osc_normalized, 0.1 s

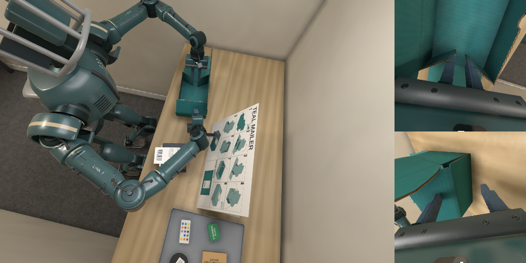R 496 -18 866, -9 77 -63, 6 -63 -78, 79. L 483 248 856, 1 -18 -98, -100 4 -1, 21. Base. Camera 490 -429 1655, 2 40 -92, 100 5 4

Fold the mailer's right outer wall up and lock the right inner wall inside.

[-0.022, 0.083, 0.000, -0.018, -0.012, -0.069, -0.42, 0.000, 0.000, 0.000, 0.000, 0.000, 0.000, 0.61, 0.000, 0.000, 0.000]
